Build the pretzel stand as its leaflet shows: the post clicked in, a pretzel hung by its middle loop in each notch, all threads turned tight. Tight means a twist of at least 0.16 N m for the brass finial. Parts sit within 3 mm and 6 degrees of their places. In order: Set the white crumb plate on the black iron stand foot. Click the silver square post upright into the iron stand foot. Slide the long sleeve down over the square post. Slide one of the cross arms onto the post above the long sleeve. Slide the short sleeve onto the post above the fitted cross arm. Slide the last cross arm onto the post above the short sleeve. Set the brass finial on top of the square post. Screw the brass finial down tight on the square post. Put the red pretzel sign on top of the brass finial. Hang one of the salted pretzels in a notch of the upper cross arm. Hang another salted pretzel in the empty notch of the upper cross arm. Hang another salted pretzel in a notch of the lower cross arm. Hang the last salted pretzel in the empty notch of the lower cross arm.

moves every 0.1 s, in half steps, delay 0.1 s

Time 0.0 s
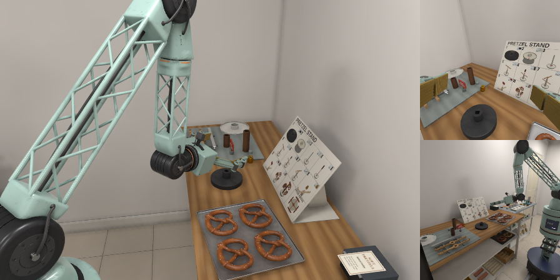C528 R515655523558528576573524436176e472514467

hold
B504500500
B516500500
B531500500
B543500500
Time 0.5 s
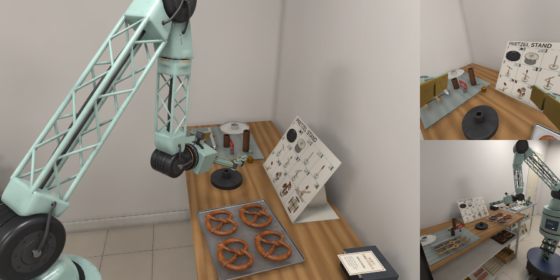C528 R514655529558528577573524436176e472514473

B551500500
B553500500
B550499500
B542499500
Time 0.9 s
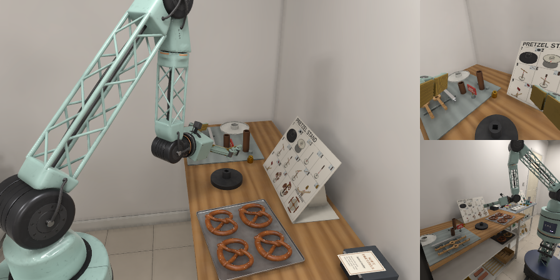C528 R511655552558528576573524436176e469514496

B529500500
B514500500
hold
hold
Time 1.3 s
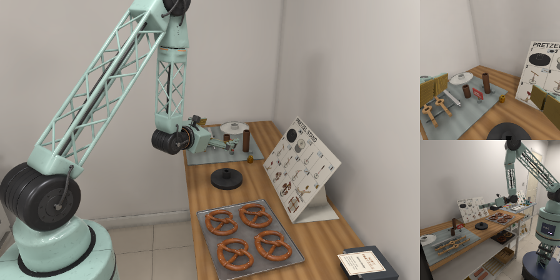C528 R511655560559528576572524435176e467514504

hold
hold
hold
R502480504493492503500
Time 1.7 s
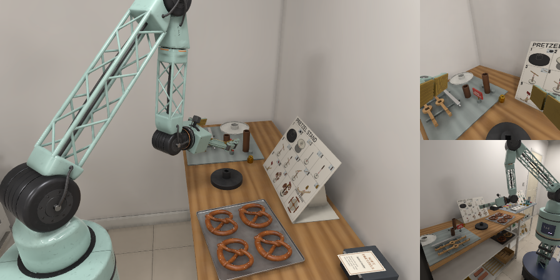C528 R511655559558528576573524436176e468514503

R501462508485486506500
R501450506480482509500
R501454513476478510500
R506452515474476511500
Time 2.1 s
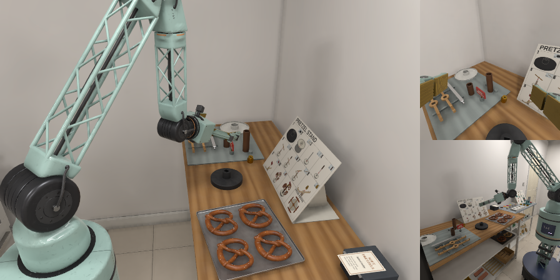C528 R511646562548539579579519442176e462496485

R506452519472476510500
R507452525470474511500
R508456525469476509500
R510464524472478506500
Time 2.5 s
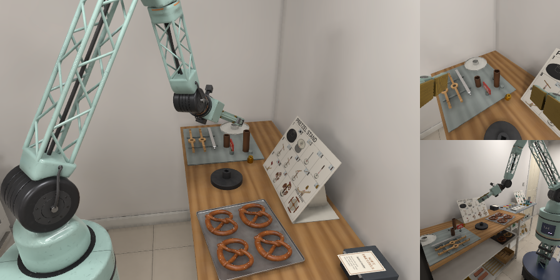C528 R513637567532556576587514453176e452482467

R510470524476480504500
R511476521480482504500
R509480520482486503500
R508484523485488500500
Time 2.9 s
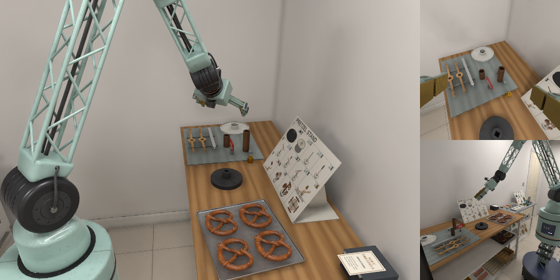C528 R515631572521568570593509463176e448478463

R507486521487488499500
R505490522487488501500
R505492522489490500500
R507496521488490498500
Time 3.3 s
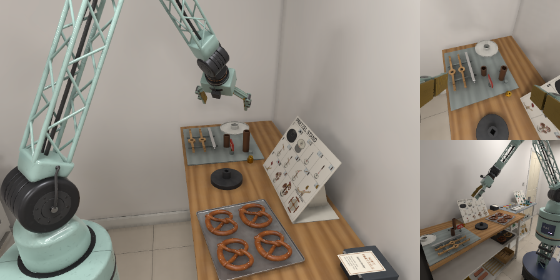C528 R516629576516575564595506470176e448479464

R508498523488490498500
R509506527487488499500
R510518528484486498500
R512528528483486496500
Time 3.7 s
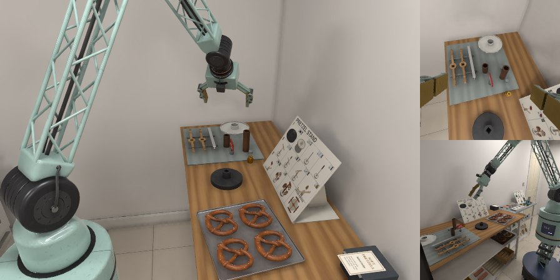C528 R519630582511581557598502479176e451482469

R508520518488490498500
hold
R500498500
hold
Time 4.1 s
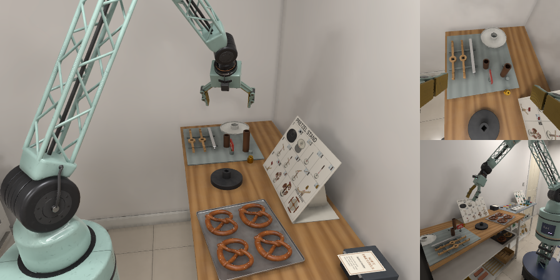C528 R520633584509584553599500484176e453485472

hold
hold
R499500498
R499500498
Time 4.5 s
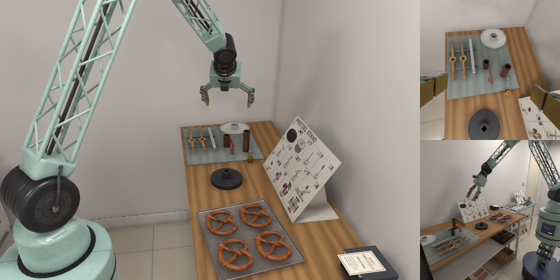C528 R520633584509584553599500483176e453484472

hold
hold
hold
R502510514502500499460
R505520531502500499460
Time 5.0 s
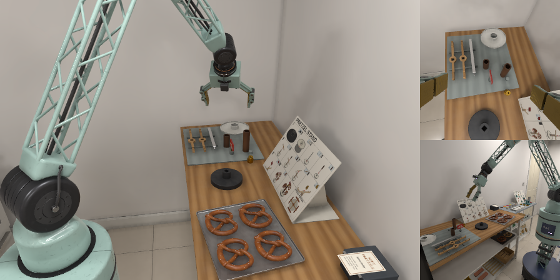C528 R520633585509584554599500484176e453485473

R508530544500502500460
R509534551502502499460
R511540565504502498460
R512550580504502498460
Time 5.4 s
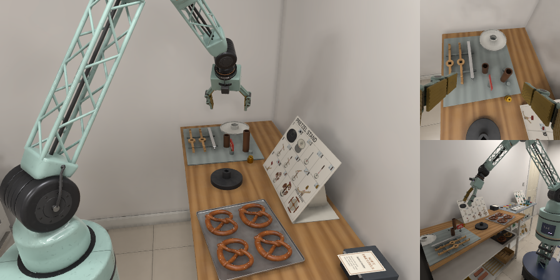C528 R522641596509584554598500483132e457492483

R512554588504502498460
R513556590506502498460
R515556591507502497469
R514556592507502497500
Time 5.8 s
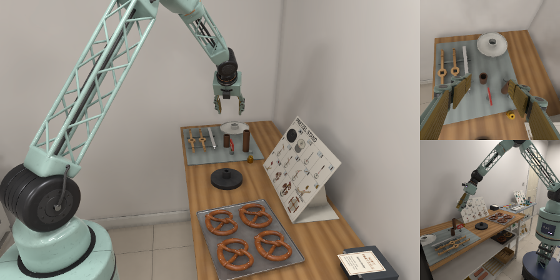C528 R524654615510583555598500482074e462506498

R514556592507502497500
R514554592507502497500
R514556594508504499500
R514554594508504499500
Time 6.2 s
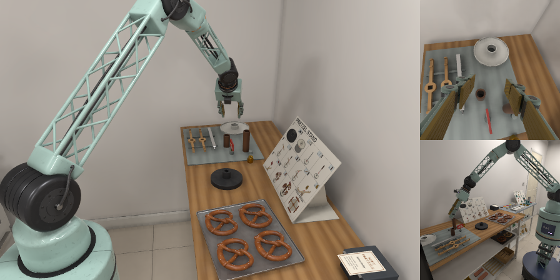C528 R527666635511582556598500480072e467522512

R514556594509502496500
R513554595509502496500
R513554595
R515554596507502497500
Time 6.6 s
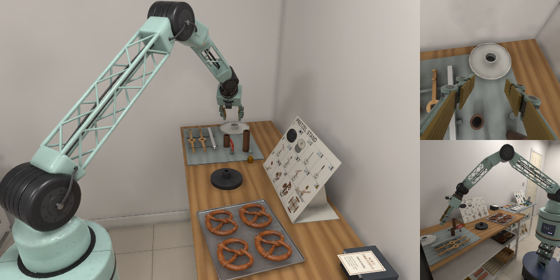C528 R530679654512581558598500479072e469540525

R513554595509502496500
R512550588510502498500
R510544579
R509536566507502497500
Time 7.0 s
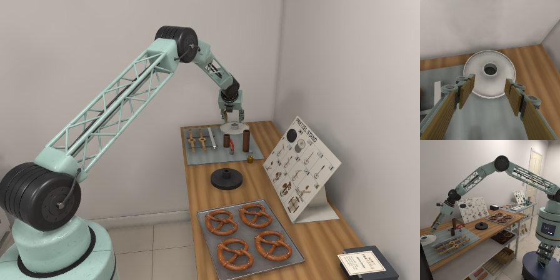C528 R533691672513580559598500478072e471561536

R505520541507502497500
hold
hold
hold
